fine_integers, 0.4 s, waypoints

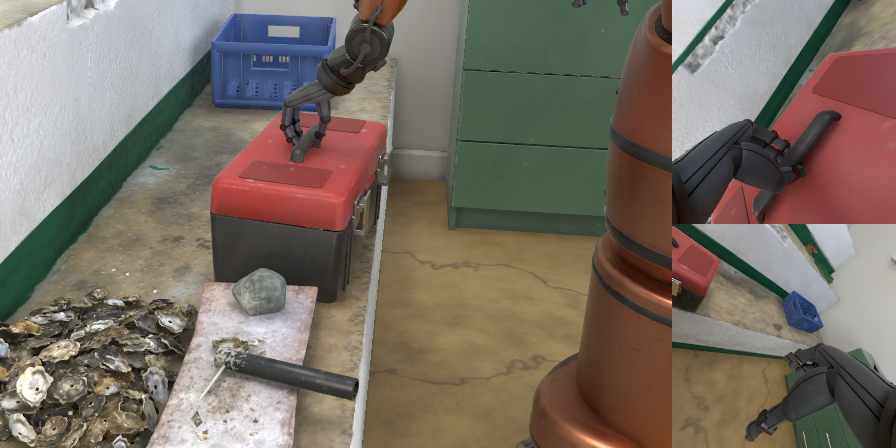R 400 -162 395, 0 0 -100, 100 0 0, 81, tips 13 -10 103, 18 89 104, 3 90 105, -11 90 102. L 572 356 195, 4 -5 -100, -87 -48 -1, 12, tips 15 -23 105, 18 -50 105, 2 -46 105, -10 -47 102. Camera -572 1277 667, 70 -60 -39, -64 -76 3
39951,-16154,39464,-22211,-22213,31,8060,1253,-1035,10329,1775,8898,10428,330,8962,10528,-1055,8989,10218,57185,35621,19520,26871,-15835,996,1235,1478,-2324,10450,1816,-4989,10511,198,-4649,10481,-1031,-4720,10219

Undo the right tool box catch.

39869,-16218,39501,-22215,-22216,6,8060,1251,-1032,10330,1776,8896,10428,329,8961,10529,-1056,8988,10219,57166,35544,19469,26892,-15842,1003,1163,1477,-2127,10449,1812,-5203,10516,202,-4849,10472,-1038,-4926,10224
